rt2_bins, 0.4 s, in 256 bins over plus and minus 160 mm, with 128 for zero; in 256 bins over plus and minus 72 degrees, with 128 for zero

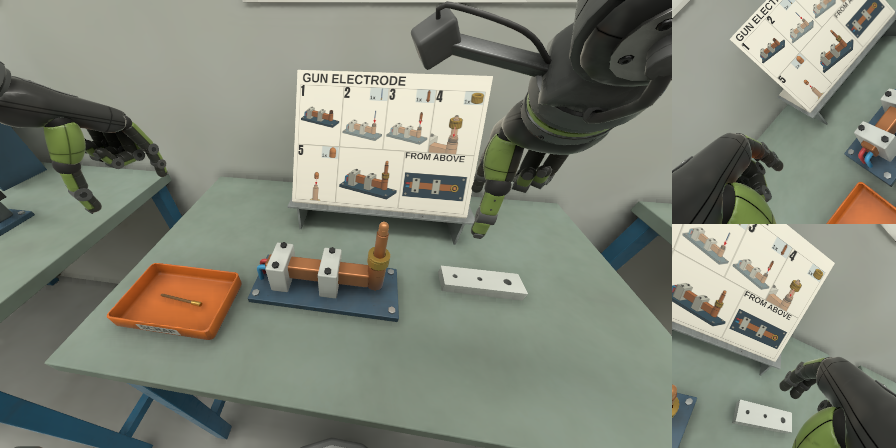R 379 -129 1122, 0 0 -100, 95 -32 0, 80, tips 15 -1 124, 24 94 125, 6 94 125, -10 40 66, -21 39 60. L 354 341 1122, 0 0 -100, -95 30 0, 54, tips 15 1 124, 15 -94 126, 6 -43 74, -10 -41 66, -22 -39 59. Base. Head 9 41. Camera 104 14 1309, 74 11 -66, 15 -99 0

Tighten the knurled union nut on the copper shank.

0 110 72 140 128 128 139 42 128 128 128 128 128 128 128 128 128 128 128 128 128 128 128 128 128 128 128 128 128 111 128 128 128 128 128 128 128 128 128 128 128 128 128 128 128 128 128 128 128 128
